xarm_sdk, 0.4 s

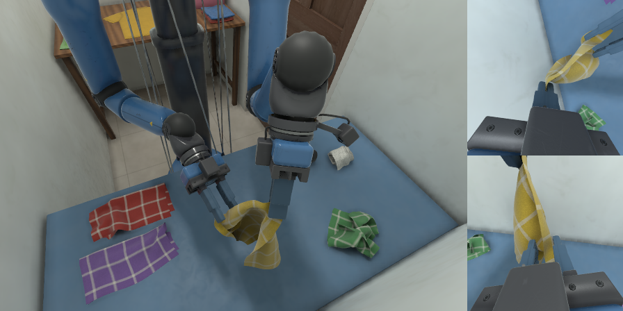R 504 -32 982, 93 22 -30, 28 -94 19, 29. L 573 33 1094, 50 -25 -83, -75 36 -56, 2. Base. Camera 694 -95 1444, -57 22 -79, 33 94 2
right.set_servo_cartesian([504.2, -31.8, 982.2, 148.1, -69.5, 47.0])
right.set_gripper_position(260)
left.set_servo_cartesian([572.5, 32.9, 1094.5, -146.2, -0.3, -116.0])
left.set_gripper_position(16)
base.move(0.0, 0.0, 0.0)

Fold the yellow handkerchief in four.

right.set_servo_cartesian([517.4, -30.2, 978.6, 148.0, -69.5, 47.1])
left.set_servo_cartesian([572.7, 32.9, 1094.6, -146.2, -0.3, -115.9])
left.set_gripper_position(0)
base.move(0.0, -0.1, 0.0)
